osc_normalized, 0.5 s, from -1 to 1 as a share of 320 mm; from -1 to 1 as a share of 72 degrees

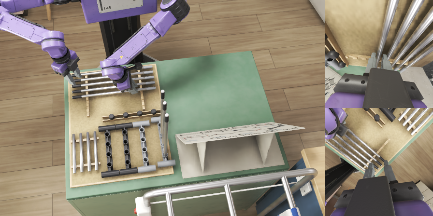R 445 -247 175, 14 15 -98, 73 -69 0, 30. L 462 -18 37, -1 38 -93, -99 9 5, 19. Base. Camera 1274 -91 1357, -46 12 -88, 23 97 1

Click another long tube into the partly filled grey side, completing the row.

[0.000, 0.000, 0.000, 0.000, 0.000, 0.000, 0.36, 0.000, -0.002, -0.009, 0.001, 0.001, 0.001, 0.99, 0.000, 0.000, 0.000]
